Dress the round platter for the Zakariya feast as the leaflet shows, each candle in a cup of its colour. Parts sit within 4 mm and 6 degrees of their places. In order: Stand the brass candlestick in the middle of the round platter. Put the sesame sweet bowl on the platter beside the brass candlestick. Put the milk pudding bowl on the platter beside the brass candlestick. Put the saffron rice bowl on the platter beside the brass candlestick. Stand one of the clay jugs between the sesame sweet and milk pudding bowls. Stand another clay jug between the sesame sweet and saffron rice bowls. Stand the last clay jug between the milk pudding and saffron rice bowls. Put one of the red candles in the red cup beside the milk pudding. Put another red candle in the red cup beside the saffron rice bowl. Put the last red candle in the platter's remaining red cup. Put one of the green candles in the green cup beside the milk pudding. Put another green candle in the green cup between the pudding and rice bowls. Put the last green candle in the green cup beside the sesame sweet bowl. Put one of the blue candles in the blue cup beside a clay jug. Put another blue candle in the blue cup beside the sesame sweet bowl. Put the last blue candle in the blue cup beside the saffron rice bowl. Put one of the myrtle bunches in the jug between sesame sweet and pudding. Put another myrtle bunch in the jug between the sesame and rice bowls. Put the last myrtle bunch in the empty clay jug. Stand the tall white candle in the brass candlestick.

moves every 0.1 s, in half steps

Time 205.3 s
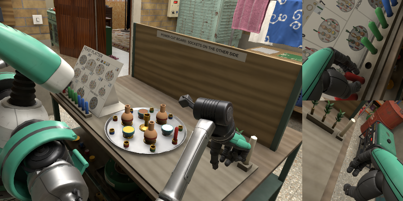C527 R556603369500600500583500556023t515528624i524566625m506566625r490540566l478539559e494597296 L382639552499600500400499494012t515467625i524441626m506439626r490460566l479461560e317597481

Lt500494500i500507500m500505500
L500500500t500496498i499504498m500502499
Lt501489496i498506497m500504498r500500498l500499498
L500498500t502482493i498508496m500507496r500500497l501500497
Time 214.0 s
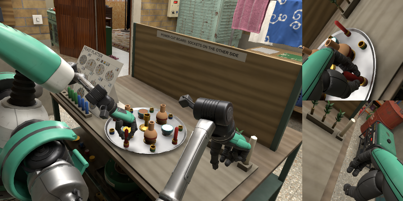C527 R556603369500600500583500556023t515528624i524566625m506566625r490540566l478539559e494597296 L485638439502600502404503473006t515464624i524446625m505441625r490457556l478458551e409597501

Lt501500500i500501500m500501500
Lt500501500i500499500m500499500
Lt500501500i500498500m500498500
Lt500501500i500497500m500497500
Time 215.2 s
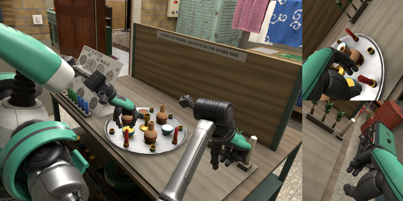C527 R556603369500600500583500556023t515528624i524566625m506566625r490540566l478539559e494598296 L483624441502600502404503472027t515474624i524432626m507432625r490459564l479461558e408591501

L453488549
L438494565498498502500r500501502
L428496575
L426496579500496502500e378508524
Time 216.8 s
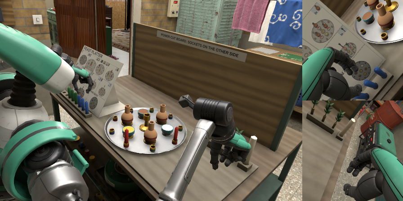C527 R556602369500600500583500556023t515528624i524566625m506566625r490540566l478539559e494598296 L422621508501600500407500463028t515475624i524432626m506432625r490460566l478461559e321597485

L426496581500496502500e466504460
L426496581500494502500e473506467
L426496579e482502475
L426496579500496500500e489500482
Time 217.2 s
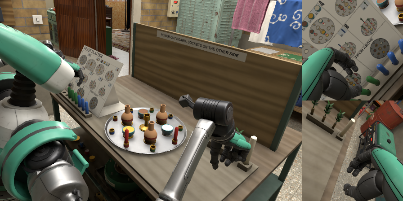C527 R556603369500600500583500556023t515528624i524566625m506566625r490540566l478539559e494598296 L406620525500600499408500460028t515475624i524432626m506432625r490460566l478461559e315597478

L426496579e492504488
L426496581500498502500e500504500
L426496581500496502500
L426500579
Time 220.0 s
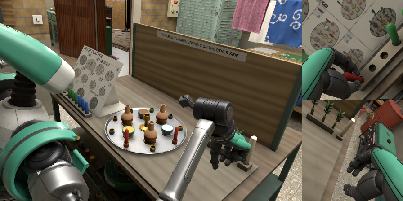C527 R556603369500600500583500556023t515528624i524566625m506566625r490540566l478539559e494598296 L375639559499600500410499456007t515465624i524444625m506442625r490460564l479461558e315598477

L500500500m499508497r500500497
Lt501485495i498509497r500500497l501500498
Lt501486495m500509496l500500498
Lr500500497l500500498
hold
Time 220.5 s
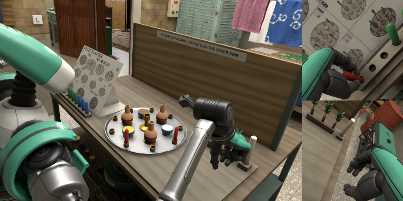C527 R556603369500600500583500556023t515528624i524566625m506566625r490540566l478539559e494598296 L375639559500600500410499456007t515465624i523444625m506442625r490460560l479460554e315598477

L500492500m500508496r500499497l500499498
L500476500
L500456498500498500500
L505440495t500485495r499499498l500499498
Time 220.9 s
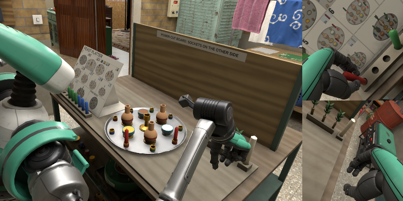C527 R556603369500600500583500556023t515528624i524566625m506566625r490540566l478539559e494598296 L375633559500600500410500455007t515465624i523444625m506442625r491459558l479459552e315598478

L516434487500496500500
L528434478
L544442467500496502500
L558452457500496502500r500498499
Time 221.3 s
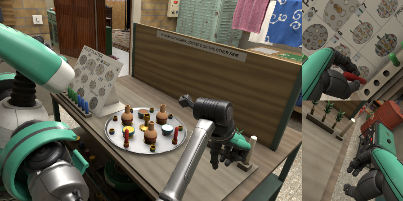C527 R556603369500600500583500556023t515528624i524566625m506566625r490540566l478539559e494598296 L381621555499600500412499453007t515465624i523444625m506442625r490458556l478458551e316597479

L569462449500494500500
L579470440500494498500e507504509
L584478437500494500500
L584482435498492500500
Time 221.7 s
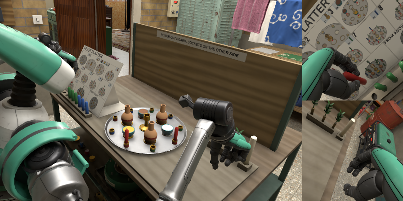C527 R556603369500600500583500556023t515528624i524566625m506566625r490540566l478539559e494598296 L399614541499600500414499449007t515465624i523444625m506442625r490457555l478458551e317597481

L586486435498492500500
L586486435500492500500
L586484435500492498500
L586484435498490498500
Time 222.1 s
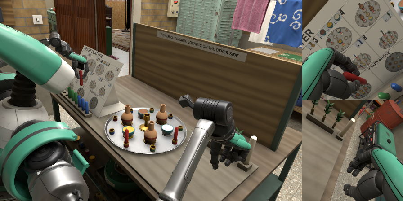C527 R556603369500600500583500556023t515528624i524566625m506566625r490540566l478539559e494598296 L418611526499600500417499444007t515465624i523444625m506442625r490457555l478458551e323596488

L586486435498490500500
L586486435500492500500
L586484435500492500500e578496554
L586484435500492498500e589488550
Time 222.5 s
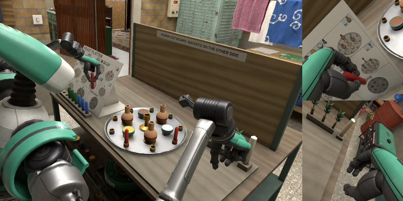C527 R556602369500600500583500556023t515528624i524566625m506566625r490540566l478539559e494598296 L437607512499600500421499438007t515465624i523444625m506442625r490457555l478458551e338596499

L586488435500492498500e594484542
L584494435500492500500
L581500441498494500500
L572510447498494500500
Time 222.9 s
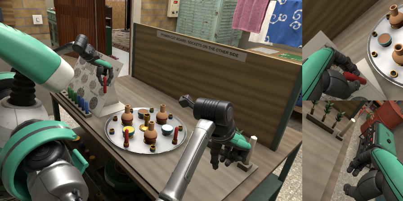C527 R556603369500600500583500556023t515528624i524566625m506566625r490540566l478539559e494597296 L454607499499600499425499434007t515465624i523444625m506442625r490457555l478458551e360593507

L561520453
L549532460500498498500
L538544470500496498500
L528556478
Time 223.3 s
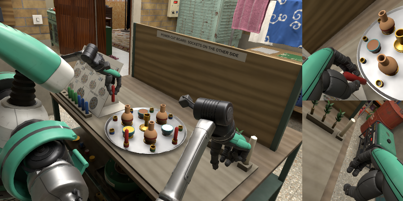C527 R556603369500600500583500556023t515528624i524566625m506566625r490540566l478539559e494597296 L464614491499600499427499432007t515465624i523444625m506442625r490457555l478458551e373594509

L519556485500498500500e512514502
L509546493e502508500
L502528498
L498512500
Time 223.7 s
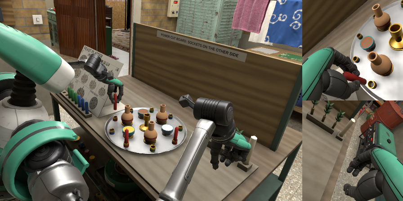C527 R556602369500600500583500556023t515528624i524566625m506566625r490540566l478539559e494598296 L466624489499600499427499431007t515465624i523444625m506442625r490457555l478458551e374597509

L498502500
hold
hold
L500498500500498500500
L500502500
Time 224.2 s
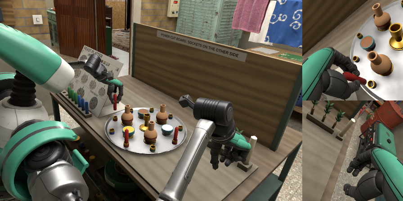C527 R556603369500600500583500556023t515528624i524566625m506566625r490540566l478539559e494598296 L466624489499600499428499431007t515465624i523444625m506442625r490457555l478458551e374597509

L500518500502500500500
L500534498
L500540498502500498500
L500536498
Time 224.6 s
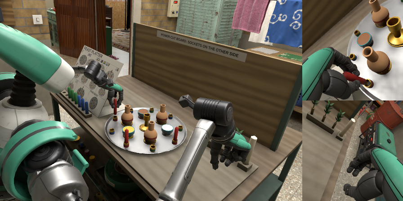C527 R556603369500600500583500556023t515528624i524566625m506566625r490540566l478539559e494598296 L467631489500600501428500431007t515465624i523444625m506442625r490457555l478458551e373599509

L500524500
L500514500t499485495i499508497
L500512500
L498514498
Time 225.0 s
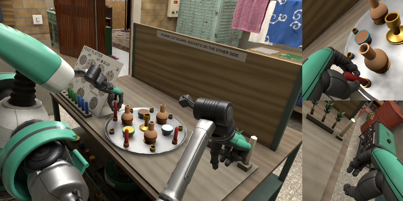C527 R556603369500600500583500556023t515528624i524566625m506566625r490540566l478539559e494598296 L467635489500600501428500431007t514465624i524445625m506442625r490457555l478458551e373601509

L498520498
L500524500t501485495i498506498m499509496
L500518502
L500508500
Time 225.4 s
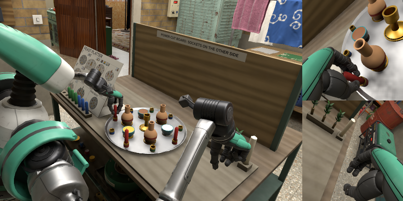C527 R556603369500600500583500556023t515528624i524566625m506566625r490540566l478539559e494598296 L466639489500600501428500431006t514465624i524445625m506442625r490457555l478458551e372603509

L500502500
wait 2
Lt500493498i499503499m500505498
L500500500500498500500t500499500i500501500m500501500
Lt500501500i500499500m500499500
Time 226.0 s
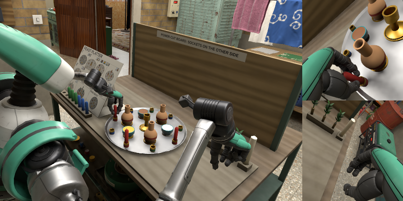C527 R556603369500600500583500556023t515528624i524566625m506566625r490540566l478539559e494598296 L467639489500600501428500431007t514465624i524445625m505442625r490457555l478458551e372603509

Lt500501500i500498500m500498500
Lt500502500i500497500m500497500
L498498500t500502500i500497500m500497500
L498484500t501507500i500490500m500493500r500502504l500501503
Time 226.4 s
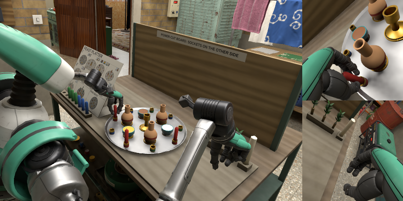C527 R556603369500600500583500556023t515528624i524566625m506566625r490540566l478539559e494598296 L466639489500600501428500430013t514468624i524442625m505439626r490457555l478458551e372603509

L500468500500502500500t501506500
L500454500500504500500t501504500m501496500r500502507l501502506
L500446500500504500500i500498500r500500504e504474501
L500440500500506500500t500501500i500499500m501499500r500500503l500500503
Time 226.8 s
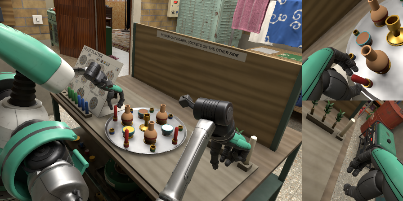C527 R556603369500600500583500556023t515528624i524566625m506566625r490540566l478539559e494598296 L466630489500600501427500432025t515473624i524433625m506433626r490459562l479461556e373599509

L496438501500508500500r500500502l500500502
L487442508500510500500r500500502l500500502
L475446514500512500500r500500502l501501502
L458458521500512502500r500500502
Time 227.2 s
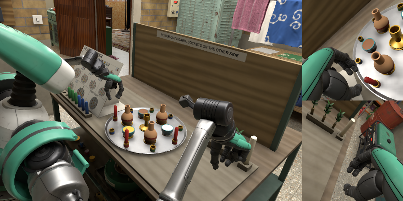C527 R556603369500600500583500556023t515528624i524566625m506566625r490540566l478539559e494598296 L465619490500600501423500436027t515474624i524433625m507432626r490459564l478461558e370596509

L442470529500514502500
L431486537500518500500r500501501
L422498542498522500500
L415508545498526500500
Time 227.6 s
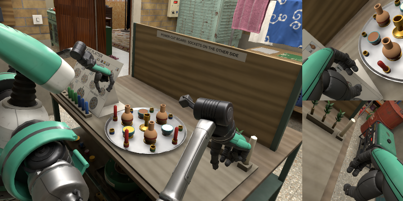C527 R556603369500600500583500556023t515528624i524566625m506566625r490540566l478539559e494598296 L452614497500600501416500446027t515474624i524432625m507432626r490459566l479461559e352596505

L411516546500528502500
L409520547500526502500
L411520548498526500500
L411520548498524500500
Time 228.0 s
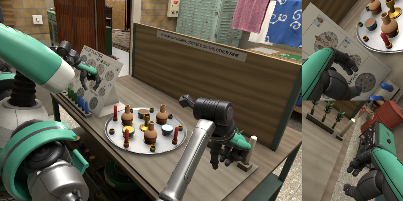C527 R556603369500600500583500556023t515528624i524566625m506566625r490540566l478539559e494598296 L431618509500600499406500466027t515474624i524432625m507432626r490460566l479461559e328596492

L411520546500520502500e437500439
L418520543500516502500
L431520537500514500500
L451522526500510502500
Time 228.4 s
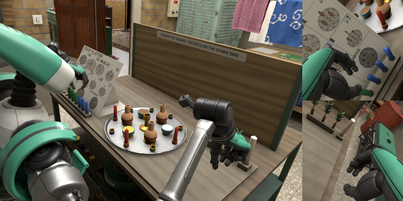C527 R556603369500600500583500556023t515528624i524566625m506566625r490540566l478539559e494598296 L413622518500600499402500479027t515474624i524432625m507432626r490460566l479461559e317596480

L471520515
L487510508
hold
hold
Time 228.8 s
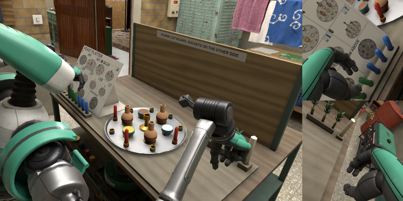C527 R556603369500600500583500556023t515528624i524566625m506566625r490540566l478539559e494598296 L409625520499600499402499480027t515474624i524432625m507432626r490460566l479461559e315596478

hold
L500500498500502500500
L500502498
L500510500
L500522500
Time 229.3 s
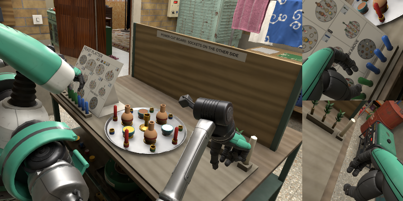C527 R556603369500600500583500556023t515528624i524566625m506566625r490540566l478539559e494598296 L409625520499600499402499481027t515474624i524432625m507432626r490460566l479461559e315596478

L500534500
L500540500502500498500t500498500i500503500m500503500
L498542498t500496500i500505500m500506500
L498542498i500505500
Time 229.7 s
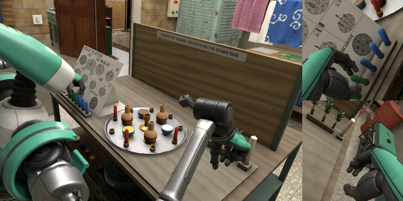C527 R556603369500600500583500556023t515528624i524566625m506566625r490540566l478539559e494598296 L409633520500600500402500481025t515473624i524434625m507433626r490460566l479461559e313595476

L500534500t500496501i500505500m500506500
L500524500t500497501i500505500m500506500
L500512500t500496500i500505500m500506500
Lt500494500i500506500m500506500
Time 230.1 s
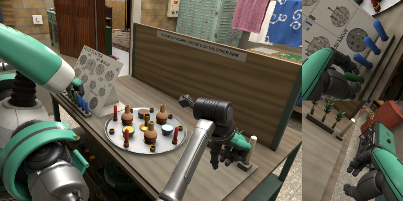C527 R556603369500600500583500556023t515528624i524566625m506566625r490540566l478539559e494598296 L409639520500600500402500481013t515469625i524440626m507441626r490460566l479461559e313595475

Lt500496500i500506500m500506500
Lt500496499i500502499m500502499
L500498500t501489496i499504498m499504497r500500498l500499499
L500484500t502482494i498506497m499507496r500500497l500500497e500508502
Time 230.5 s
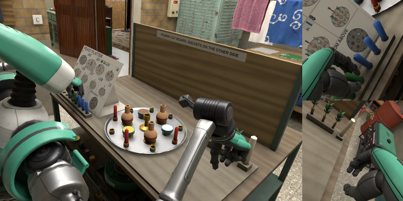C527 R556603369500600500583500556023t515528624i524566625m506566625r490540566l478539559e494598296 L409639520500600500402500481009t515467625i524443626m507444626r490460566l479461559e313595475

L500466500t502481493i498508497m499508495l501500497
L500444500i498510497m499509496r500500497l501500497
L502428498r500500497l501499497
L509418495500498500500i498510496
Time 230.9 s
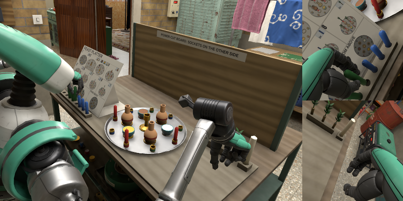C527 R556603369500600500583500556023t515528624i524566625m506566625r490540566l478539559e494598296 L409628520500600500402500481006t515465624i524443626m506445625r490460562l479461555e314596477

L514414490t501484495i497511496r500500497l500500498
L521418485498498500500l500500498
L527426482t500489497i498508497m501505498r500499497l500500498
L539438474500498500500l500499498
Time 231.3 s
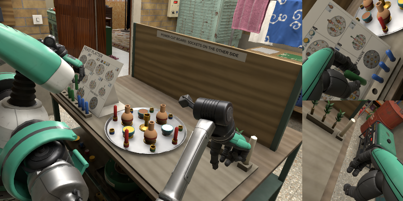C527 R556603369500600500583500556023t515528624i524566625m506566625r490540566l478539559e494598296 L414611517500600499402500480006t515466624i524443626m506445625r490460559l479460553e319595484

L550446468
L557462461500498500500t501487496i498507497r499499499l500499499
L562478458l500499499
L568494455500498500500
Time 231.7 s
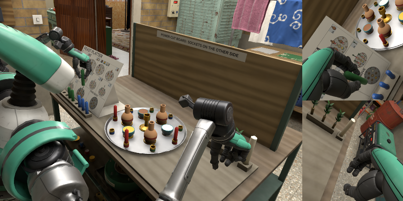C527 R556603369500600500583500556023t515528624i524566625m506566625r490540566l478539559e494598296 L426602509500600500402500478007t515466625i524443625m507445626r490459557l478459551e330595493

L575504452500496500500t500487496r500499499
L586510450500496500500
L593512451500496500500e586496545
L597512454e595490538
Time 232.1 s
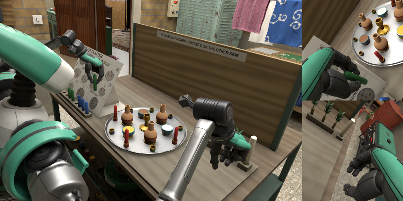C527 R556603369500600500583500556023t515528624i524566625m506566625r490540566l478539559e494598296 L444604498499600499403499476007t515466625i524443625m507445626r490458556l478459551e347595503

L598512458500496498500t501485495i498508497m499506497r500499499
L599514464498496498500t501484495i498509497m499507497
L601514468500496498500t501482494i498510497m499508496
L602512473500496500500
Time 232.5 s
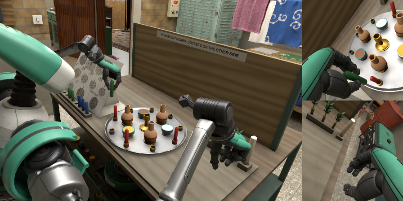C527 R556602369500600500583500556023t515528624i524566625m506566625r490540566l478539559e494598296 L465607490499600499404499473007t515465624i524443626m506445626r490457556l478459551e369594509

L604512475500496498500
L605514479500496498500i498510496e595490492
L605514481500496498500
L604512485500496498500
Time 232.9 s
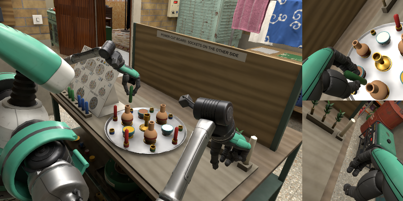C527 R556602369500600500583500556023t515528624i524566625m506566625r490540566l478539559e494598296 L488610485499600499405499470006t515465624i524443626m506445626r490457556l478459551e391592507

L606514485500496498500
L606514487500496498500
L606514487500496498500
L606512487500496498500
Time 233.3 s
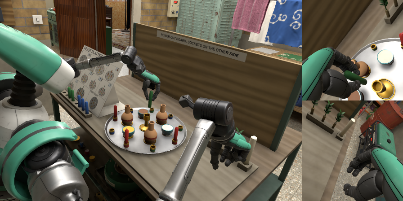C527 R556603369500600500583500556023t515528624i524566625m506566625r490540566l478539559e494598296 L511613481499600499405498467006t515465624i524443626m506445626r490457556l478459551e411591499

L606512487
L606514487500498498500e585488429
L604516487500498498500e581486418
L595522490e576492411
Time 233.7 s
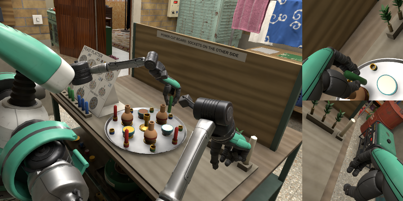C527 R556603369500600500583500556023t515528624i524566625m506566625r490540566l478539559e494598296 L531616478498600498406498466006t515465624i524443626m506445626r490457556l478459551e430589483

L581530491500498498500e562492409
L551532497e537492437
L524526500503498496500e515498474
L509516506e501502494
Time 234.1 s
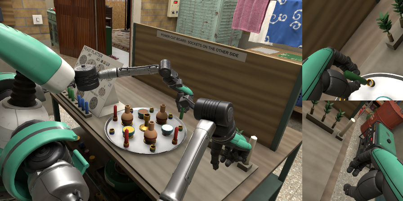C527 R556603369500600500583500556023t515528624i524566625m506566625r490540566l478539559e494598296 L546623475499600499406498465006t515465624i524443626m506445626r490457556l478459551e439588469

hold
L500500502
hold
hold
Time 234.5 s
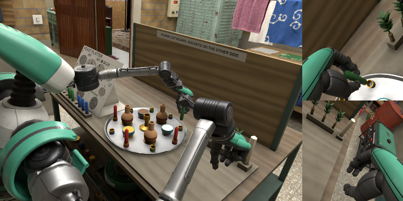C527 R556603369500600500583500556023t515528624i524566625m506566625r490540566l478539559e494598296 L546624476500600499406499465006t515465624i524443626m506445626r490457556l478459551e439588469

hold
hold
L500498502
L500496502t500483494i497511496
hold
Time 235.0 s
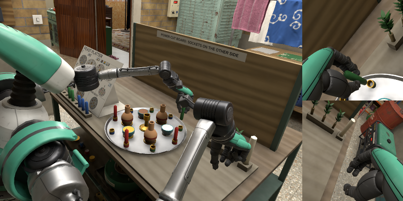C527 R556603369500600500583500556023t515528624i524566625m506566625r490540566l478539559e494598296 L546623476500600499407499465006t515465624i524443626m506445626r490457556l478459551e439588469

hold
hold
L500520500500500498500
L500538502499500496500
L499544506499500496500
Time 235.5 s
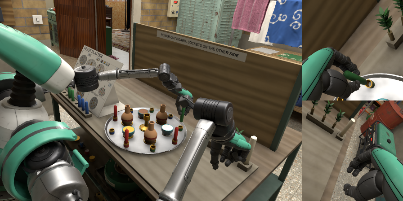C527 R556603369500600500583500556023t515528624i524566625m506566625r490540566l478539559e494598296 L546627476501600499407501465006t514465624i524443626m506445626r490457556l478459551e438590471

L499538504501500496500
L500526500
L500514498
L498512500
